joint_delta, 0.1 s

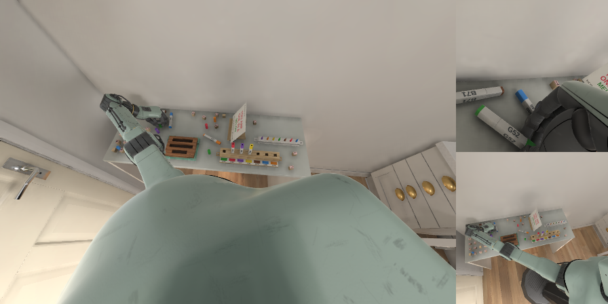R joints -10 56 33 -36 -97 100, 781 -5 25, 0 0 -100, -5 -100 0, 9, tips 19 41 149, 30 69 150, 9 69 150, -13 49 70. Torso joints 628. Base. Head -33 62. Camera 85 -35 739, 39 -25 -88, -54 -84 0

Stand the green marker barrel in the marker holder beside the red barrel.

R491473586452457397491t503522492i498490496m499488494r500500498 B500500500
